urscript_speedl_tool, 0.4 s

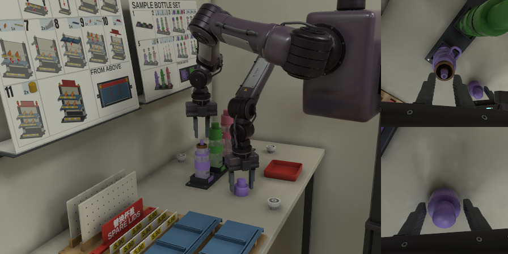R 164 603 1294, 0 100 0, 96 0 27, 61. L 30 439 1403, 0 100 0, 100 0 8, 28. Base. Camera 632, -1 28 96, 100 3 0

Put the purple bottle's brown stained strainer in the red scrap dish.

speedl(in_tool([-0.002, -0.001, -0.133, 0.00, 0.00, 0.00]), a=5) # right
rq_move(113) # right
speedl(in_tool([0.001, 0.000, 0.056, 0.00, 0.00, 0.00]), a=5) # left
rq_move(189) # left
set_base([0.000, 0.000, 0.000])
